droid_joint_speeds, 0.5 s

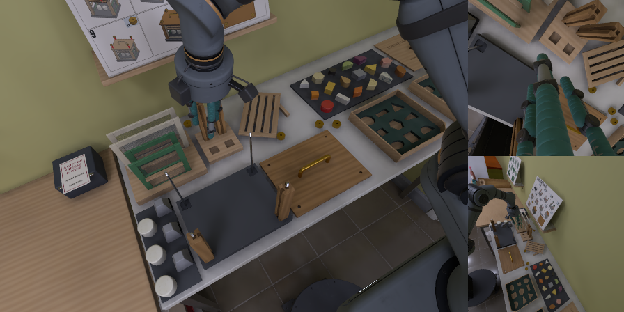R joints 26 -61 33 88 -19 56 -58, 593 180 228, 20 7 -98, 97 -18 19, 42. Torso joints 855. Base. Camera 192 273 670, 53 -19 -82, -46 -89 -9

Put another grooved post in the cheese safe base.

[-0.01, 0.35, 0.30, -0.31, -0.13, -0.18, 0.41, 0.67, 0.000, 0.000, 0.000, 0.000]
